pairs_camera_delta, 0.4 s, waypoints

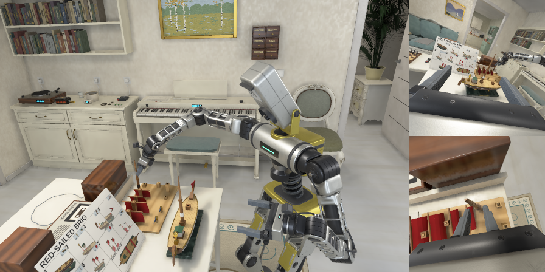R -354 195 1542, -46 77 45, 16 -42 89, 28. L 137 258 919, -90 -7 42, 40 -51 76, 110. Base. Camera 1725, -4 -91 -42

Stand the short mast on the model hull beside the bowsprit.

R: position x=-14 y=+22 z=+12 rotation rx=+0.5 ry=+0.3 rz=+0.3 | L: position x=+0 y=+0 z=+0 | base forward=+0 left=+0 turn_left=+0.0
